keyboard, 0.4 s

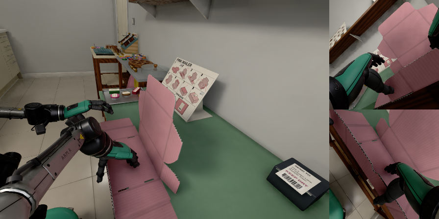R -123 433 341, -7 99 -10, 64 12 76, 96, tips 16 -8 124, 21 106 124, 4 107 125, -13 107 122, -28 104 102. L -226 369 531, 67 68 30, -62 74 -28, 86, tips 15 3 124, 21 -97 125, 4 -97 125, -12 -98 122, -28 -98 106. Base. Camera 457, 5 49 87, 100 -9 0

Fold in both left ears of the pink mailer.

R> x1 thumb -1 -4 0 L> d59 f1 w2 x1
